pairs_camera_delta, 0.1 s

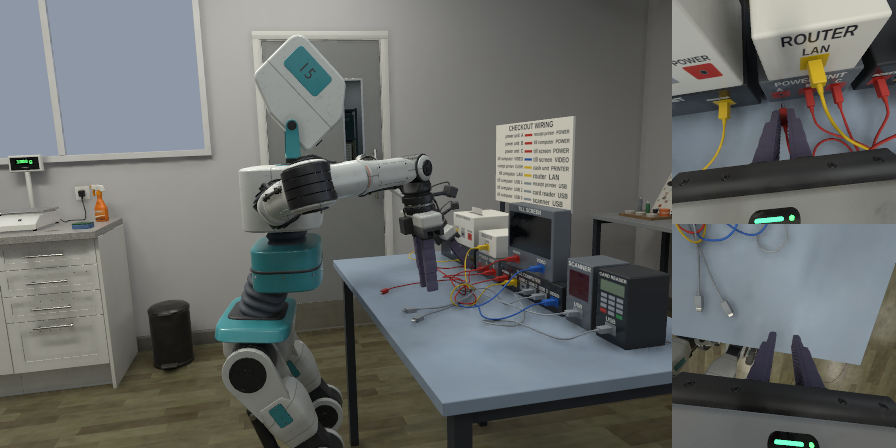R 208 133 1042, 16 97 17, 21 14 -97, 26. L 452 135 1598, 62 75 22, 17 15 -97, 12. Base. Camera 444, -5 -99 -15

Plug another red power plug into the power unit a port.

R: position x=+0 y=+0 z=+0 | L: position x=+5 y=+3 z=+0 rotation rx=-0.2 ry=-0.2 rz=-0.2 grip=-12
